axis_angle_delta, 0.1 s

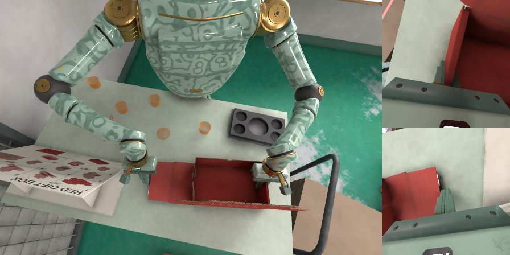R 520 -224 29, 38 4 -92, -10 -99 -8, 0. L 573 219 22, 33 -4 -94, -13 -99 0, 9. Base. Camera 660 -86 771, -43 7 -90, 8 100 4

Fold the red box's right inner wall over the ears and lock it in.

right position: 0.2 0.4 -1.1; rotation: -0.93 0.17 -0.32 2.8; gripper: 0.5
left position: 0.0 0.0 -1.1; rotation: -0.80 -0.57 0.21 0.2; gripper: 0.0
base: 0.0 0.0 0.0
